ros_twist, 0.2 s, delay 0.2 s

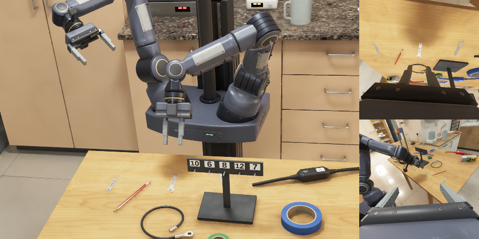R 364 -262 1181, 41 79 -45, 86 -50 -10, 110. L 554 66 991, 59 10 -80, -17 98 0, 36. Base. Camera 1917 664 1956, -79 -33 -51, -34 94 -8

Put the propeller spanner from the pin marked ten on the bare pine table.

finished: true
